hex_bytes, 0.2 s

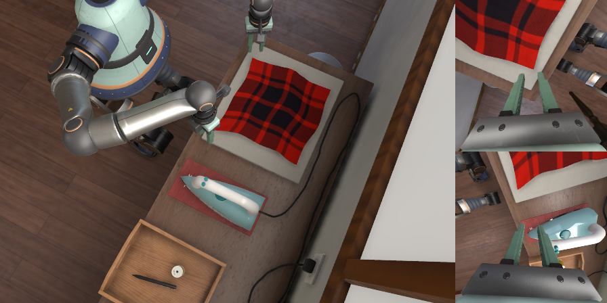R -50 965 331, 0 100 -7, 69 -5 -73, 28. L 111 1070 687, 0 100 -8, -100 0 -9, 28. Camera 2002, 1 96 28, 100 -1 0

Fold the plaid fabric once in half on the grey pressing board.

9856F497081B88590DA7E800800800800800800A6E
